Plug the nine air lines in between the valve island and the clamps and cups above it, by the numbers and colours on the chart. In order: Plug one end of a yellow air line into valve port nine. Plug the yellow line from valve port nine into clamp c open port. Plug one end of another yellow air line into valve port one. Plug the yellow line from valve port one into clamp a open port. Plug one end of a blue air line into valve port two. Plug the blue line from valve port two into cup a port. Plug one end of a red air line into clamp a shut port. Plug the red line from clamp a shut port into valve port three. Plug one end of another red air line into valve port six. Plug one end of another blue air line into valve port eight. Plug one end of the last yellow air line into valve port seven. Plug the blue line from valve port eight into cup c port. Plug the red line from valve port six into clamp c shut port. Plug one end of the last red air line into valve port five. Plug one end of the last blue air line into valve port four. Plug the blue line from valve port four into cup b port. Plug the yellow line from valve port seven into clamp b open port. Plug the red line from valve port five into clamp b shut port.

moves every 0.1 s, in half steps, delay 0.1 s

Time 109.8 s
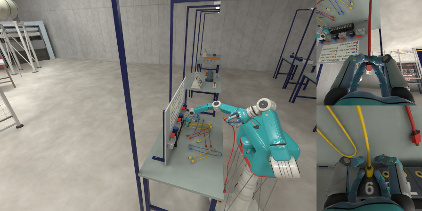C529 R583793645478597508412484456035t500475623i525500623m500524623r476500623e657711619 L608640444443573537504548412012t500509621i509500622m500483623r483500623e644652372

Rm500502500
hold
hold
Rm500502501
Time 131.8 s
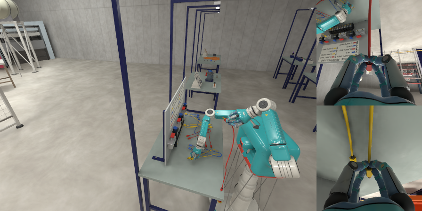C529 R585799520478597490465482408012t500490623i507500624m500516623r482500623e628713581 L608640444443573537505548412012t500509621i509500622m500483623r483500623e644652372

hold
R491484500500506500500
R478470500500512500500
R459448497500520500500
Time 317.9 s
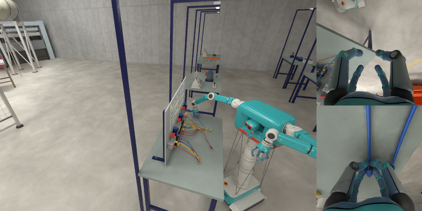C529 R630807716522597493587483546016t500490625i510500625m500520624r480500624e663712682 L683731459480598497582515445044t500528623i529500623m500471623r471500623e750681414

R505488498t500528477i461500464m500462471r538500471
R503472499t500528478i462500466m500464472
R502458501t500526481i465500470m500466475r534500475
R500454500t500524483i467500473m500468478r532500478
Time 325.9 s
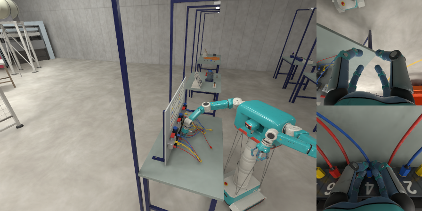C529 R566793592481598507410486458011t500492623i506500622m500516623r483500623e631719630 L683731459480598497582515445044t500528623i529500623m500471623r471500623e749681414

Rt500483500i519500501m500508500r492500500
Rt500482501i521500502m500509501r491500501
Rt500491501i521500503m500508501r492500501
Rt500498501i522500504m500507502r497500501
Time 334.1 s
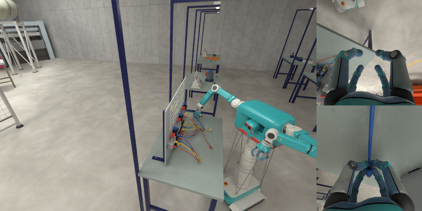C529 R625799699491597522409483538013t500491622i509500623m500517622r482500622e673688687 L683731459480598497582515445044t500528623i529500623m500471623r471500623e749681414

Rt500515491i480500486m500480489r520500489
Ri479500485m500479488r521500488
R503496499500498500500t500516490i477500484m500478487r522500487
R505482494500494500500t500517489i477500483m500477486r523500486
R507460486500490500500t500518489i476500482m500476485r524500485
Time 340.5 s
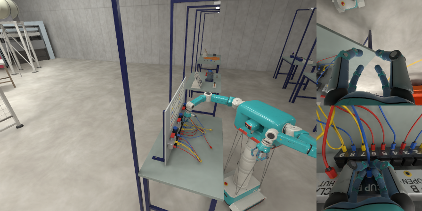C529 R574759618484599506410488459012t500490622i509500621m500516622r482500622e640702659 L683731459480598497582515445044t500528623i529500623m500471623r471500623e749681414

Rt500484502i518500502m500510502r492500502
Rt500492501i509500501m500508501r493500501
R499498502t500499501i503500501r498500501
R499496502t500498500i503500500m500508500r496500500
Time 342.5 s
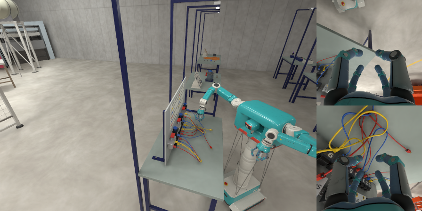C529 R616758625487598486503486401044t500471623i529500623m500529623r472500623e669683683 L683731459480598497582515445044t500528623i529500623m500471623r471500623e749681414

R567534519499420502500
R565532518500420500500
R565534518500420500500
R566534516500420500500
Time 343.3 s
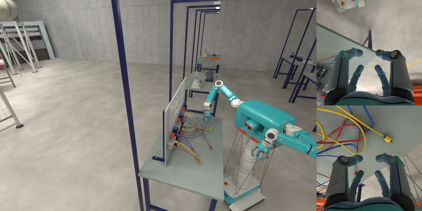C529 R644774632509598480592484464044t500471623i529500623m500529623r472500623e678677686 L683731459480598497582515445044t500528623i529500623m500471623r471500623e749681414

R544556525500420500500
R536558525500422500500
R524566524501424498500
R511568519501430498500
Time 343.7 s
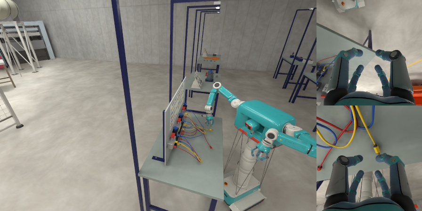C529 R654786637520597487596483522044t500471623i529500623m500529623r472500623e674683686 L683731459480598497582515445044t500528623i529500623m500471623r471500623e749681414

R502558510500448500500
R497540505500466500500e477536493
R496518503500484500500
hold
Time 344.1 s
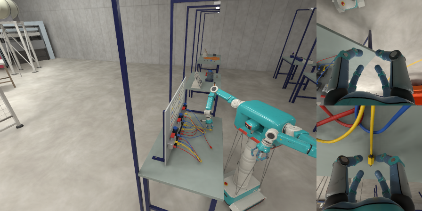C529 R655798640524597495580483557044t500471623i529500623m500529623r472500623e669694686 L683731459480598497582515445044t500528623i529500623m500471623r471500623e750681414

hold
R503498499500500500500
R502500501t500503500i497500500m500497500r503500500
R504510505500506500500t500507498i491500498m500491498r510500497
R505520507500510500500t500502500i498500500m500497500r502500500
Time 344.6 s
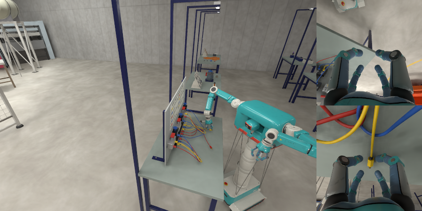C529 R655799640524597496579483559041t500473623i527500623m500528623r473500623e668695685 L683731459480598497582515445044t500528623i529500623m500471623r471500623e750681414

R505528507500510500500t500507498i490500497m500489497r511500496
R503530504t500498501i502500501m500502501r497500501
R504526502502504501500
R502520501i505500502
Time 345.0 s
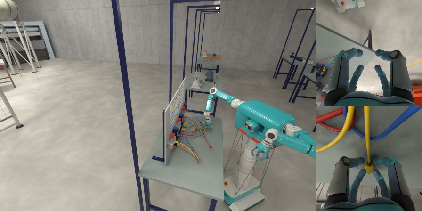C529 R656806641524597495582482554031t500477622i522500622m500522622r479500622e667698685 L683731459480598497582515445044t500528623i529500623m500471623r471500623e749681414

hold
hold
Rt500496502i504500501
Rt500495502i504500502
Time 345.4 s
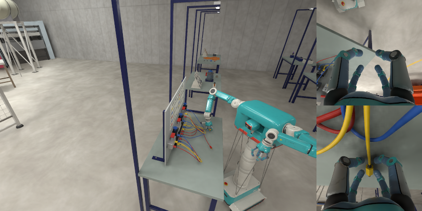C529 R655807641523597495583483553035t500477622i523500622m500525623r475500623e667700685 L683731459480598497582515445044t500528623i529500623m500471623r471500623e749681414

Rt500500502i499500502m500496500r504500500
R504502502t500501501i498500501m500495500
R504500502499498497500t500502501i497500501r505500500
R505504503t500504500i496500500m500495500r505500500
R504508502t500503501i496500501m500495500r505500500
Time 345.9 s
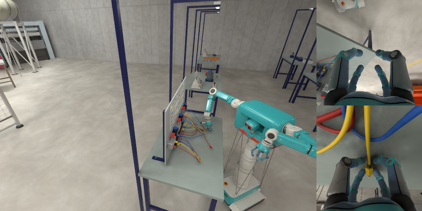C529 R655807641523597495582483554029t500479622i521500623m500521623r478500623e667700685 L683731459480598497582515445044t500528623i529500623m500471623r471500623e749682414

Rt500503501i496500501m500495500r505500500
Rt500502501i497500501m500500499r499500500
Rt500503501i496500501
Rt500503501i496500501
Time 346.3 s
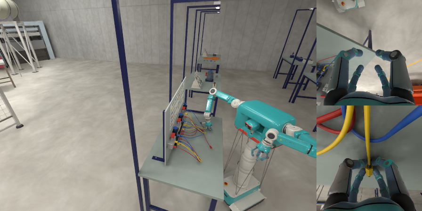C529 R655807641523597495582483554022t500485622i515500623m500520623r480500624e667700685 L683731459480598497582515445044t500528623i529500623m500471623r471500623e749681414

Rt500503501i496500501
R506506501t500500501i501500500r501500499
Rt500510494i484500490m500482492r520500491
Rt500521486i469500476m500467479r535500478
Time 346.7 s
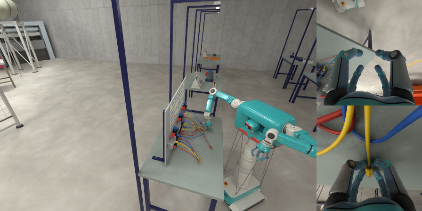C529 R655807641523597495582483554019t500488623i512500623m500520623r479500623e667700685 L683731459480598497582515445044t500528623i529500623m500471623r471500623e749681414

Rt500527478i462500463m500460467r541500466
Ri463500464
R504500502500500500500i464500465
R504494502t500525480
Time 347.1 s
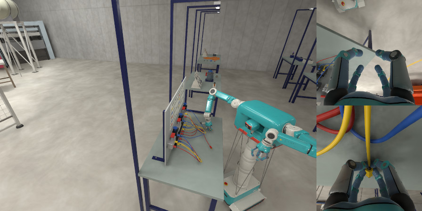C529 R656807641524597495582483554012t500491620i509500621m500517621r483500622e667700685 L683731459480598497582515445044t500528623i529500623m500471623r471500623e749681414

R502482501
R500468500t500520485i469500474m500467476r533500475
R500458500t500517488i473500479m500471481r530500480
R502456501
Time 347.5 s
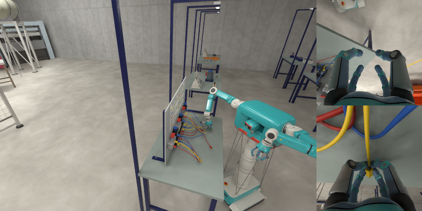C529 R656803641524597495582483554013t500491620i509500621m500517621r483500622e668698685 L683731459480598497582515445044t500528623i529500623m500471623r471500623e749681414

R502470501
hold
R500496500
hold
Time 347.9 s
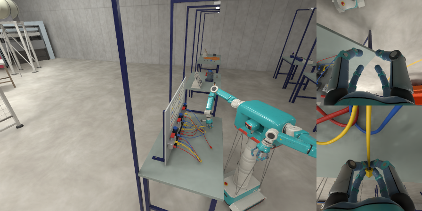C529 R656799641524597495582483554013t500490620i509500621m500517622r483500622e670693686 L683731459480598497582515445044t500528623i529500623m500471623r471500623e749681414

R500496500500502500500
R496486498500510500500
R489472495500524500500
R483450489500542500500
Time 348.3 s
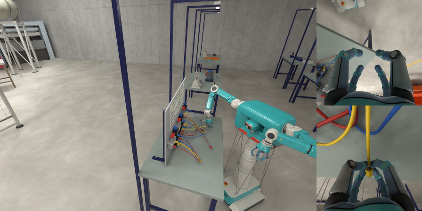C529 R655797641523597494585483550013t500490620i509500621m500517622r483500622e670692686 L683731459480598497582515445044t500528623i529500623m500471623r471500623e749681414

R477432484500560500500
R472422481500570500500
R469422477498574499500
R465430471497576501500
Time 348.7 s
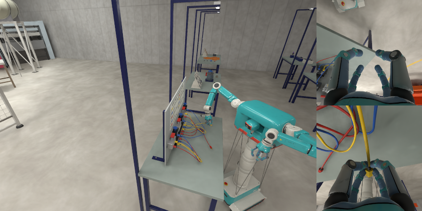C529 R650783637518597484598483507013t500490620i509500621m500517622r483500622e674683686 L683731459480598497582515445044t500528623i529500623m500471623r471500623e749681414

R462440465499576502500
R458452456498576499500
R456460450498578499500
R455464448498578499500
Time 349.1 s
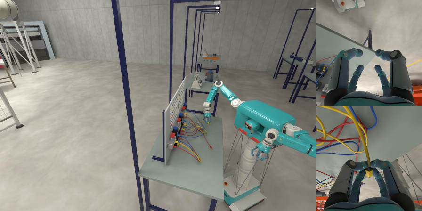C529 R640771629507597477587483453013t500491620i509500621m500517622r483500622e677678686 L683731459480598497582515445044t500528623i529500623m500471623r471500623e749681414

R455464448498576499500
R455464448498578499500
R453464447499578502500
R453464447499578502500
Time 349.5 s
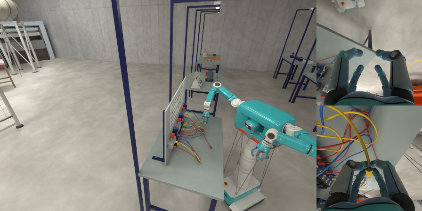C529 R630764617493597477548483414013t500491620i509500621m500517622r483500622e672682685 L683731459480598497582515445044t500528623i529500623m500471623r471500623e749681414

R456464446498578499500e448530475
R455464448498578499500
R451466448497578501500
R442474450497576501500
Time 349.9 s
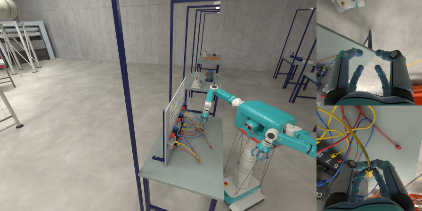C529 R619757606481597484494483402013t500491620i509500621m500517622r483500622e661688680 L683731459480598497582515445044t500528623i529500623m500471623r471500623e750681414

R429482454498574499500
R412494457498572499500
R398504461500570500500t500519487i471500477m500469479r532500478
R392508465500568500500t500521484i468500472m500466474r535500473
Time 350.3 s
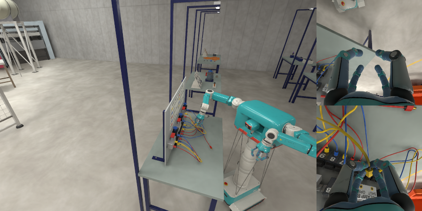C529 R602755597476597496444483419013t500491620i509500621m500517622r483500622e647697667 L683731459480598497582515445044t500528623i529500623m500471623r471500623e750681414

R392510469500564500500t500524482i465500468m500463470r537500469
R405512478499554502500t500525480i464500465m500462468r539500467
R423512487499538502500
R447510498499520502500
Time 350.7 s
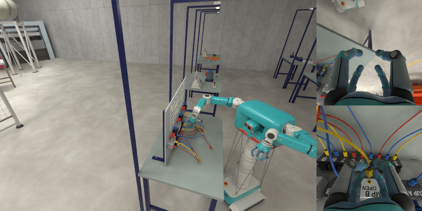C529 R580758591477597507415483450012t500491620i509500621m500517622r483500622e635704649 L683731459480598497582515445044t500528623i529500623m500471623r471500623e750681414

R471506503499508502500
R488502505t500522483i466500470m500464472r536500471
Rt500517488i472500478m500471480r530500479
Rt500517489i473500479m500471481r530500480
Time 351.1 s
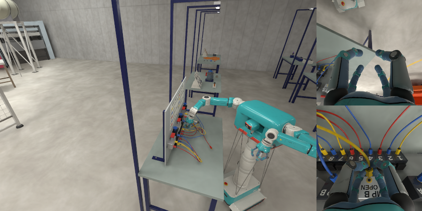C529 R574759591477597508412482455012t500491620i509500621m500517622r483500622e633706643 L683731459480598497582515445044t500528623i529500623m500471623r471500623e750681414

hold
Ri472500479
R499496502500502500500
R495496502501504498500
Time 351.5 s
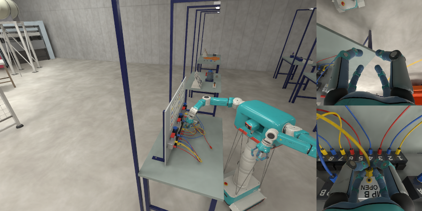C529 R574759592477597508412482455013t500491621i510500621m500517622r483500622e633706643 L683731459480598497582515445044t500528623i529500623m500471623r471500623e749681414

R487496503501504498500
R481496506501504498500
R480496508
R483496507
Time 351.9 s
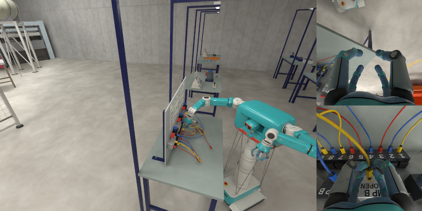C529 R571759593478597509411484458013t500491621i510500621m500517622r483500622e632706641 L683731459480598497582515445044t500528623i529500623m500471623r471500623e749681414

R487496504
R492496503
R496496503
hold
